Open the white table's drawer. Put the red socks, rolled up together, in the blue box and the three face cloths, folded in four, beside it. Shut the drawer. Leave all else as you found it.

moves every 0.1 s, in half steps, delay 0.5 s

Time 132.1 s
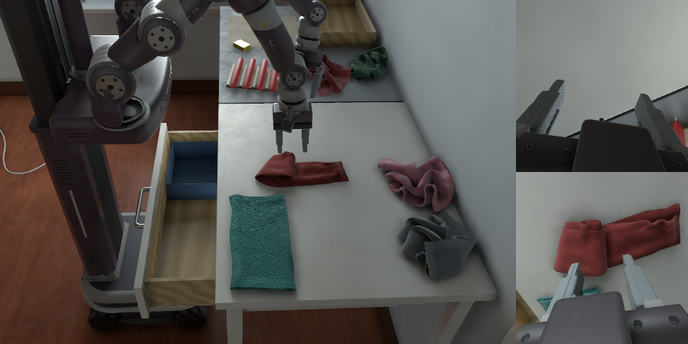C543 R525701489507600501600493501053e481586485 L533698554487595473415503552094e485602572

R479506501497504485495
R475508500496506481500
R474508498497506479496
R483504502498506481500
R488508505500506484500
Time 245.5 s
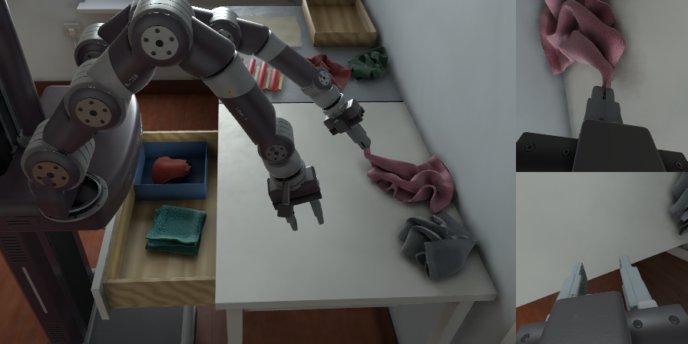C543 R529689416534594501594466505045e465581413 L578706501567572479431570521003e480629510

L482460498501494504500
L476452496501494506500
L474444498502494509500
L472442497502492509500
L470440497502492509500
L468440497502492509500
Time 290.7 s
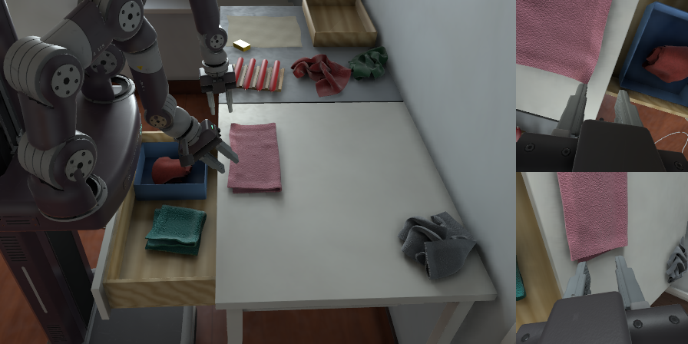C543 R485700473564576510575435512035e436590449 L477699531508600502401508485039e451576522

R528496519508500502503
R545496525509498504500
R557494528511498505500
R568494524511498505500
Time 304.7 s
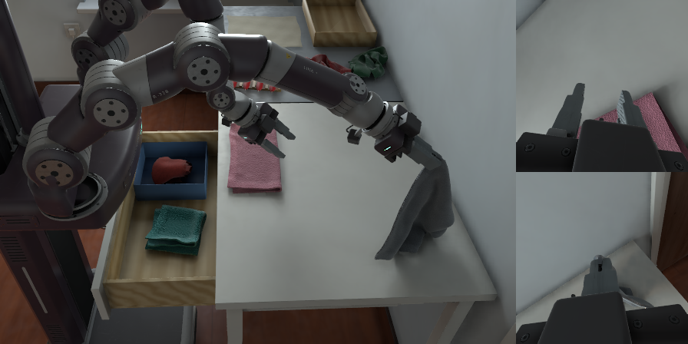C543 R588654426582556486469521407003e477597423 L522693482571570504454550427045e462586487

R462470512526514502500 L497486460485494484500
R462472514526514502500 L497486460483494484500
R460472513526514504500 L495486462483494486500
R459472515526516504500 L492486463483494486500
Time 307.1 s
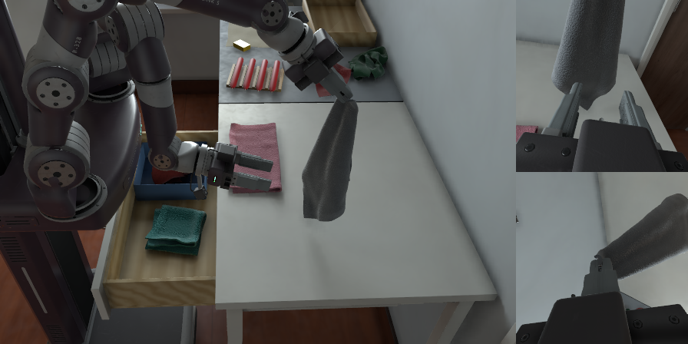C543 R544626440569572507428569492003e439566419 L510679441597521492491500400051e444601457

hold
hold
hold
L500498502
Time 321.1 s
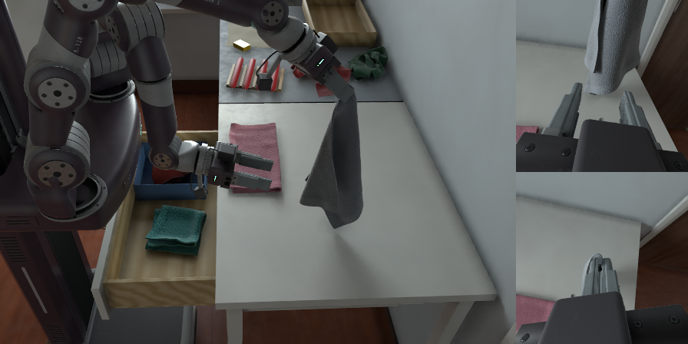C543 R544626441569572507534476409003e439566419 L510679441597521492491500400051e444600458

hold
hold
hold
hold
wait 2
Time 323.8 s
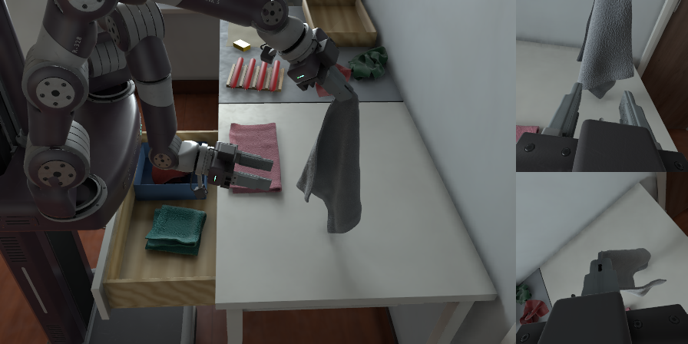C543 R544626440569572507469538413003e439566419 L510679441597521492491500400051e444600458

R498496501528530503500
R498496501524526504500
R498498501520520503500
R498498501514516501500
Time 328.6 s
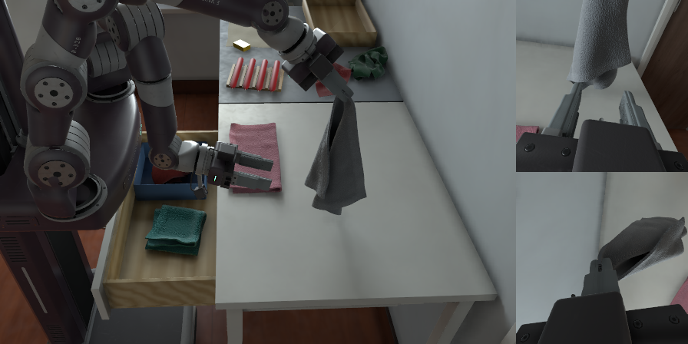C543 R544626440569572507433567467003e439566419 L510679441597521492491500400051e444600458

hold
hold
hold
hold
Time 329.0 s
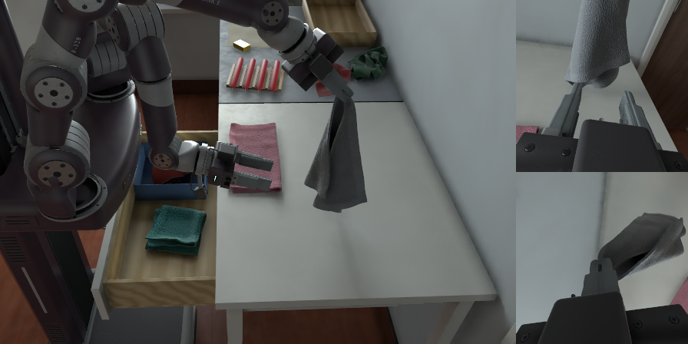C543 R544626440569572507433567467003e439566419 L510679441597521492491500400051e444600458

hold
hold
hold
hold
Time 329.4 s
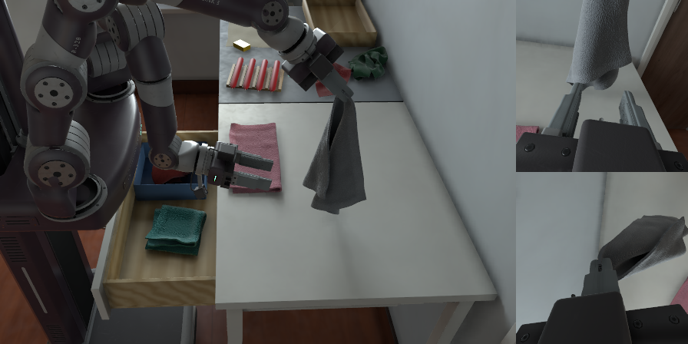C543 R544626440569572507433567467003e439566419 L510679441597521492491500400051e444600458

hold
hold
hold
hold
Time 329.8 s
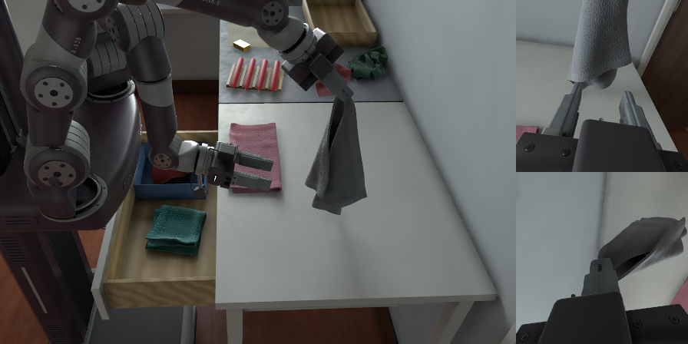C543 R544626440569572507433567467003e439566419 L510679441597521492491500400051e444600458

hold
hold
hold
hold
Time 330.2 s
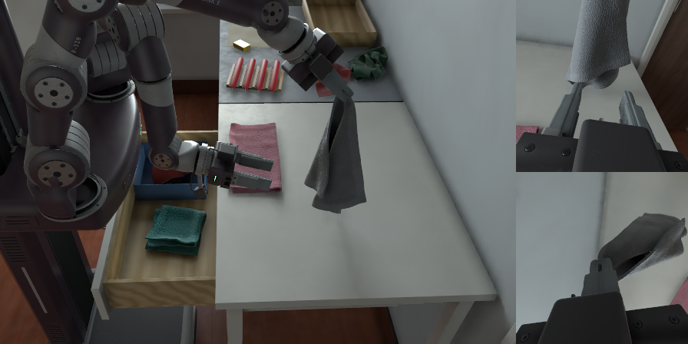C543 R544626440569572507433567467003e439566419 L510679441597521492491500400051e444600458

hold
hold
hold
hold
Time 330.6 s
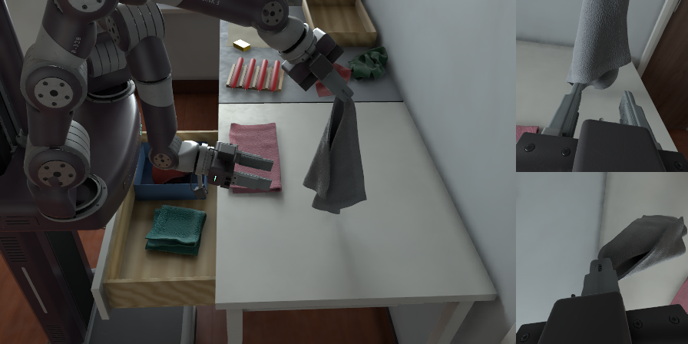C543 R544626440569572507433567467003e439566419 L510679441597521492491500400051e444600458

hold
hold
hold
hold
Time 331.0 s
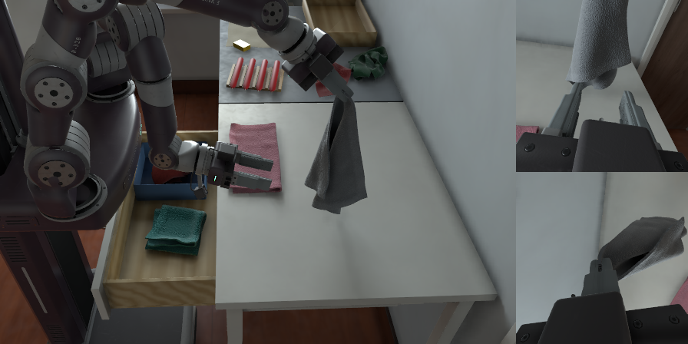C543 R544626440569572507433567467003e439566419 L510679441597521492491500400051e444600458

hold
hold
hold
hold
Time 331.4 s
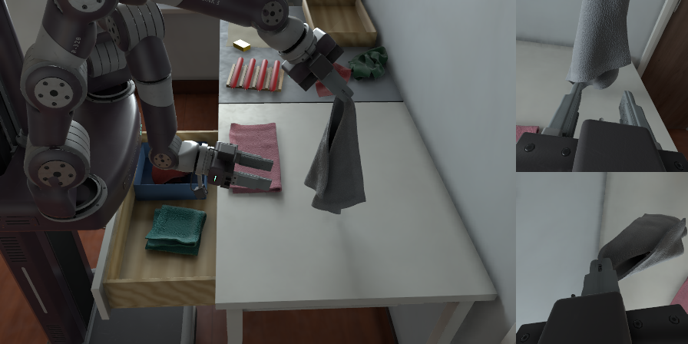C543 R544626440569572507433567467003e439566419 L510679441597521492491500400051e444600458

hold
hold
hold
R497498503502504500500 L496500499500496500500
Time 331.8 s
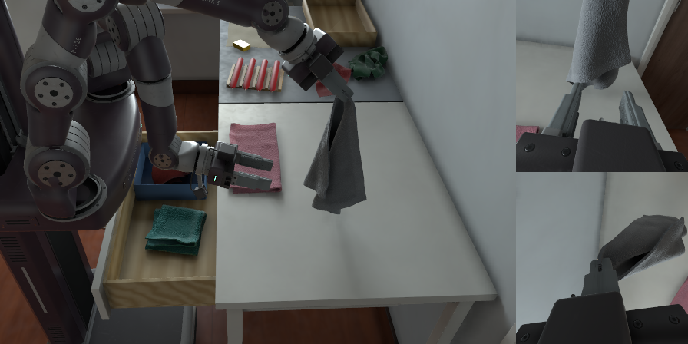C543 R544626440569572507433567467003e439566419 L510679441597521492491500400051e444600458

R497496505502506499500 L494498499500492500500
R498498508502508499500 L495496497500488498500
R498498510502510500500 L495496495500484498500
R497498512502512500500 L493498494500482500500
R497496512502514499500 L493498494500482500500
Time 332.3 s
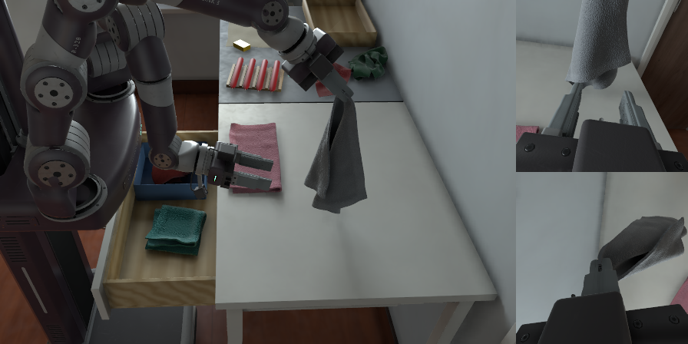C543 R544626441569572507433567468003e439566419 L510679441597521493493500400051e444601457

R495498511502514500500 L495498495500480498500
R497498512502514500500 L496498493500480498497
R497498512502514499500 L497498493500482500500
R497498512502512499500 L497496495500482500500
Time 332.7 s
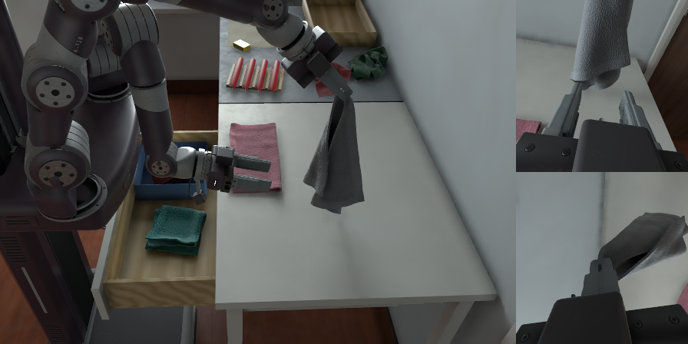C543 R544626442569572504431567473003e439566420 L509679440598520502502500400051e442601455

R497496512502512500500 L497496495499480498500
R497496512502514500500 L497496495500480498500
R497496514502514499500 L499496494500482498500
R497498512502512499500 L501496496500482498500
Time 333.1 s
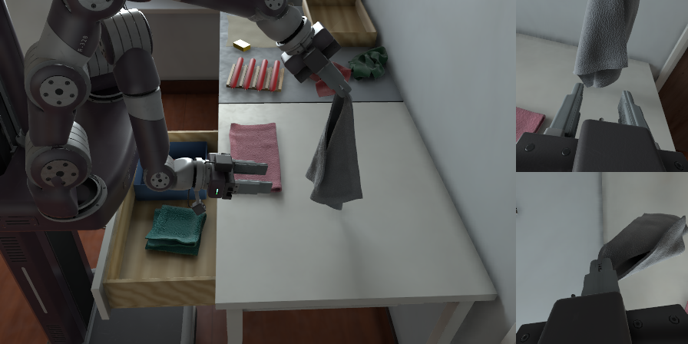C543 R543626445569572497429568482003e440567422 L509679438596520518518501402048e440604449

R495498511502512499500 L505496497500480500500
R495498511502514499500 L507496496500480500497
R497498512502514499500 L511496496500482498500
R497498514502512500500 L514498495500482498500
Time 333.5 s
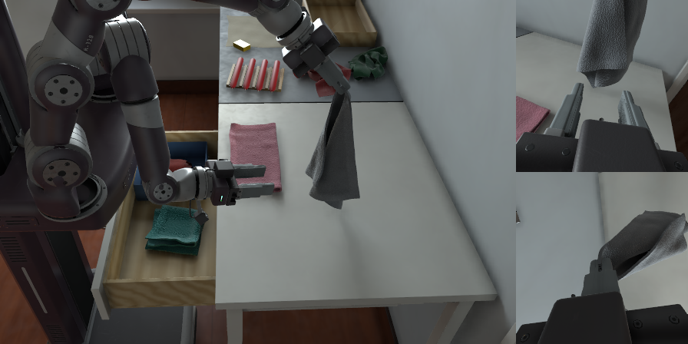C543 R543626447569572492427568489003e441568424 L508679437593519531531500405048e439606447

R497498512502512500500 L515496495500482498500
R497496512502512499500 L517496496500482498500
R497496512502512499500 L517496496500482498500
R497498512502510499500 L517496498500484500500
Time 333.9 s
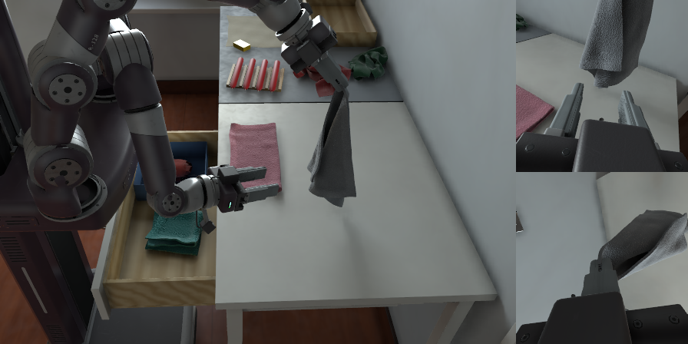C543 R543626449568572487427569498003e442569426 L510678436588519544545500411048e440610444

R498500510502508500500 L515496499500488500500
R496498507502506500500 L508498500500492498500
L502498500
R496498501500502500500
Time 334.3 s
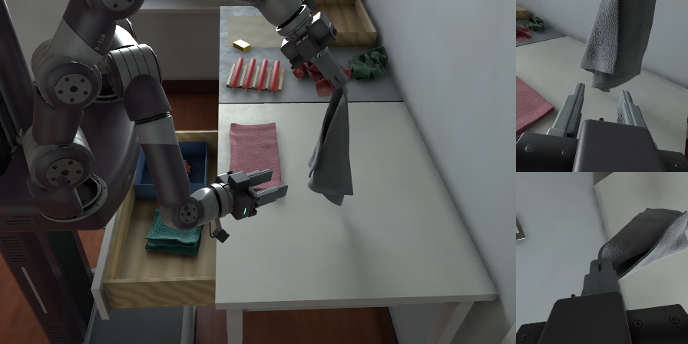C543 R543626451567572482428569506003e444570429 L514678434580518557558500418045e444616442

hold
L500498502
hold
hold
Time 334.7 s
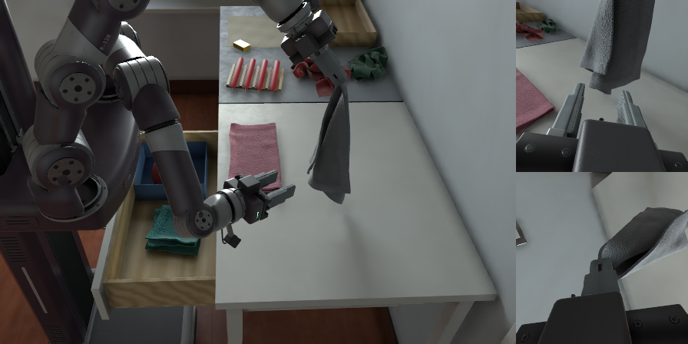C543 R543626453566572479428569511003e446571431 L517678434575517564565500424045e447622441

hold
hold
hold
hold
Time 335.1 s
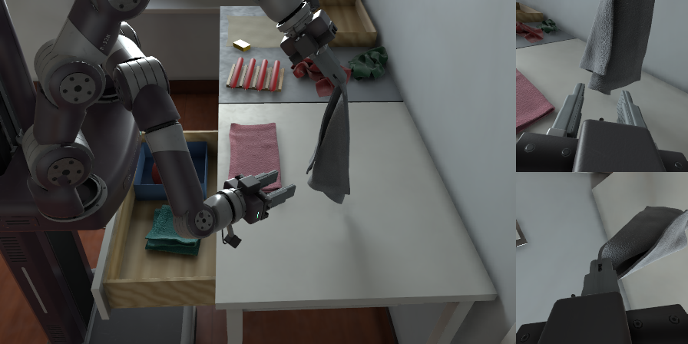C543 R543626453566572479428568511003e446571431 L517678434575517563564500423045e447622441

hold
hold
hold
hold
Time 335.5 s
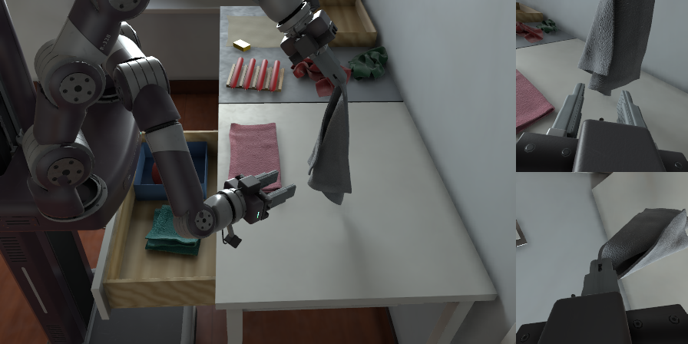C543 R543626453566572479428568511003e446571431 L517678434576517563564500423045e447622441

hold
hold
hold
hold
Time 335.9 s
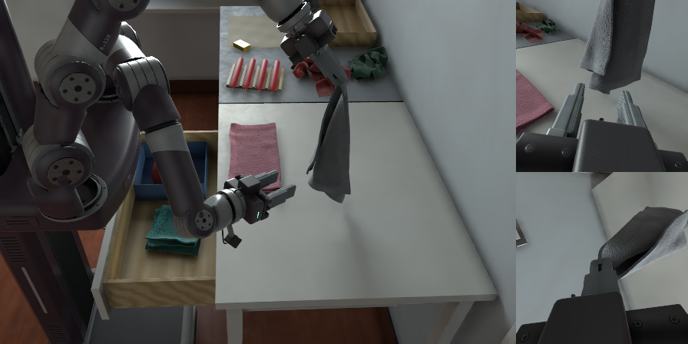C543 R543626453566572479428568511003e446571431 L517678434576517563564500423045e447622441

hold
hold
hold
hold
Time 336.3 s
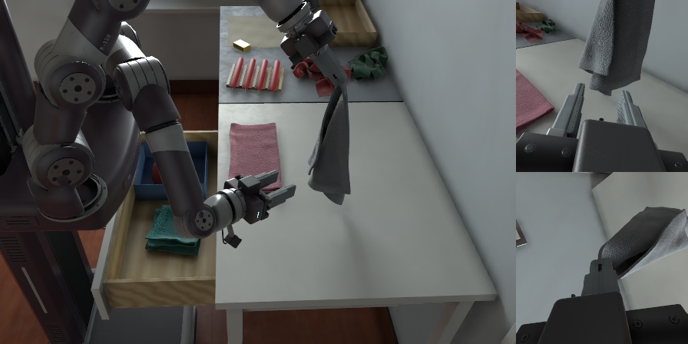C543 R543626453566572479428568511003e446571431 L517678434576517563564500423045e447622441

hold
hold
hold
hold
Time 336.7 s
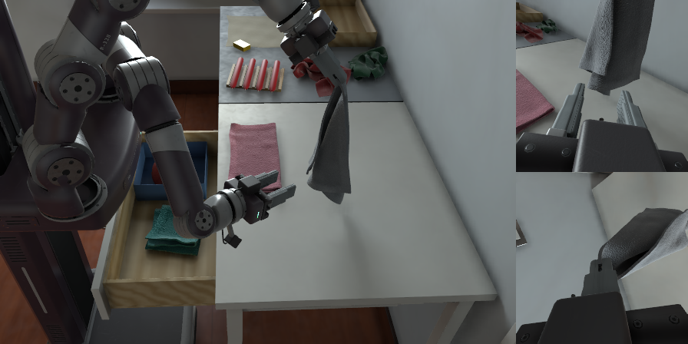C543 R543626453566572479428568511003e446571431 L517678434576517563564500423045e447622441

hold
hold
L503496503498498501500
L509492506498498501497
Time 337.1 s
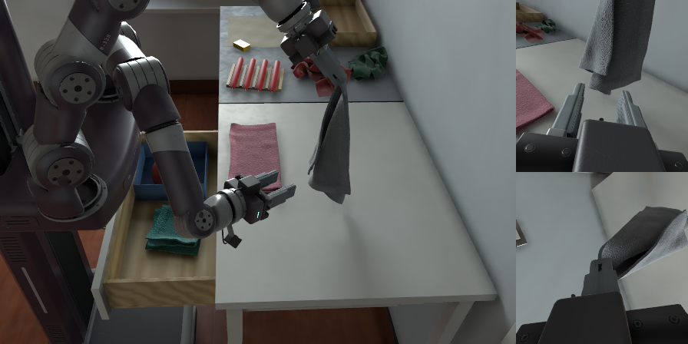C543 R543626453566572479428568511003e446571431 L517678434576517563564500423045e447622441

L516490510498496501500
L522490513497496503500
L523492516497496503500
L523492518497494503500
L523494518495494503500
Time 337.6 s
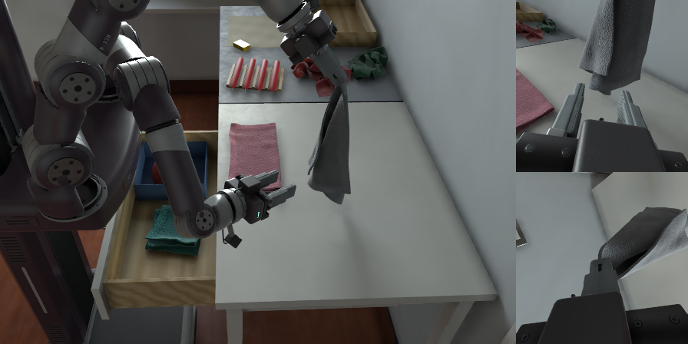C543 R543626453566572479428568511003e446571431 L518677434575518564565500424045e447622441

L521496517495494503496
L521498517497496503500
L521498517497496503496
L518500519497496503500
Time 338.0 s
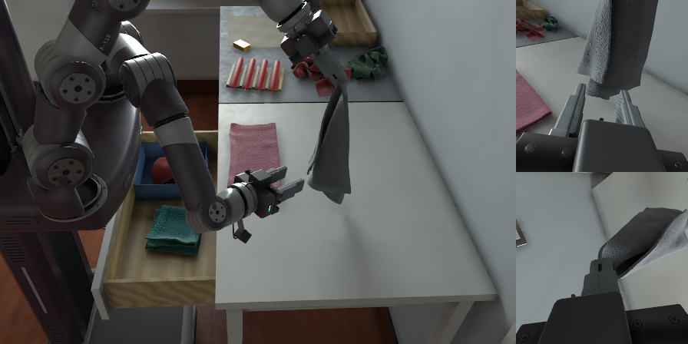C543 R543626453566572479428568511003e446571431 L522676437573521565567500426042e450621443

L518502521497496503500
L517506523497496503500
L515508522496496501500
L512506519498498501500
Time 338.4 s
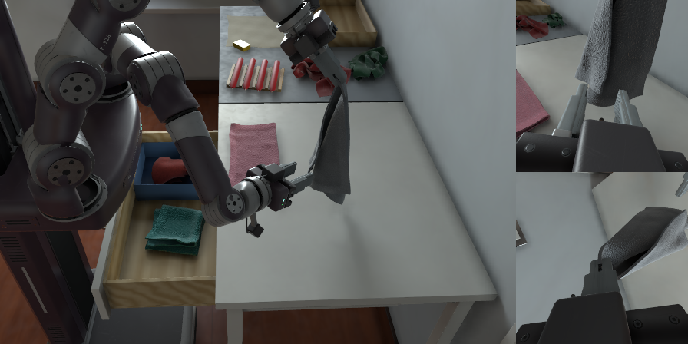C543 R543626453566572479428568511003e446571431 L528675440569524568570500429038e454621445

L507504514500498502497
L503502507
hold
hold
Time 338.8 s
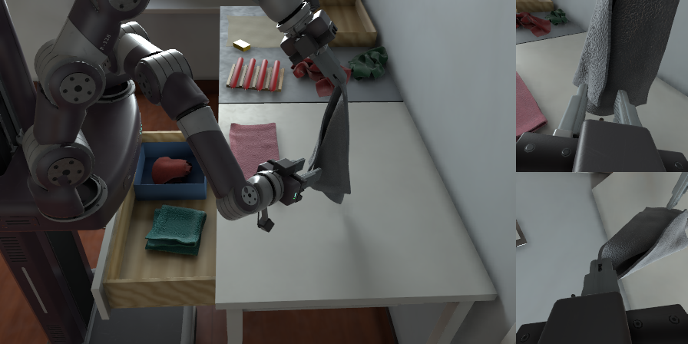C543 R543626453566572479428568511003e446571431 L532676444566528570572500431036e457622447

hold
hold
hold
L498498501498500500483
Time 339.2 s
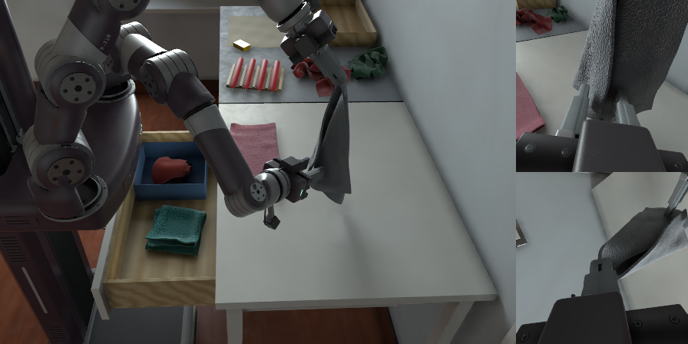C543 R543626453566572479428568511003e446571431 L535678447565529571574500432033e459623448

hold
L499498504
hold
hold
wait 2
